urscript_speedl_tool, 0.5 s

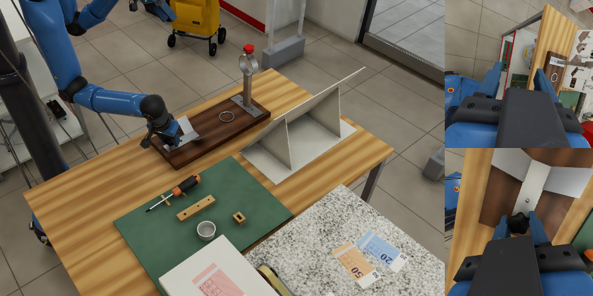R -188 1011 1015, 12 94 32, 93 1 -37, 37. L -220 811 1500, 58 82 0, 59 -42 -69, 62. Base. Camera 1073, -1 72 69, 100 1 0

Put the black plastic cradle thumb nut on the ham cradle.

speedl(in_tool([-0.004, 0.001, 0.012, 0.00, 0.00, 0.00]), a=5) # right
rq_move(254) # right
speedl(in_tool([0.000, 0.000, 0.000, 0.00, 0.00, 0.00]), a=5) # left
rq_move(87) # left
set_base([0.000, 0.000, 0.000])
